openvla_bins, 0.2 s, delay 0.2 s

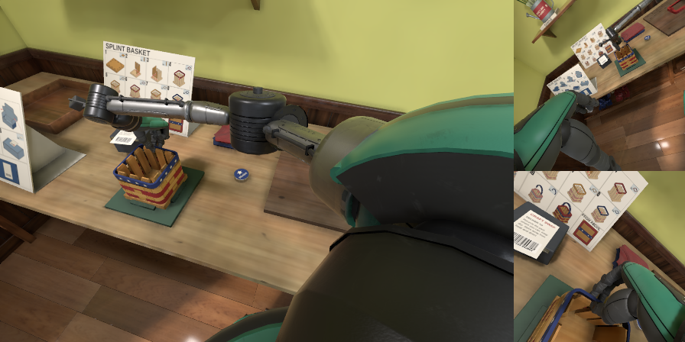R -309 -74 650, -4 70 72, 30 -68 68, 0, tips 16 38 124, 24 54 125, 7 54 125, -10 43 56, -22 42 51. L -565 152 -64, -5 69 73, -9 72 -69, 96, tips 15 12 123, 21 -106 124, 4 -106 125, -13 -107 122, -28 -104 102. Base. Head -44 45. Camera 568, 4 -68 -73

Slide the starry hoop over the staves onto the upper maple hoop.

128 134 133 128 128 128 0 127 125 129 128 129 128 128 129 129 128 128 128 128 128 128 128 128 128 128 128 128 255 128 128 128 128 128 128 128 128 128 128 128 128 128 128 128 128 128 128 128 128
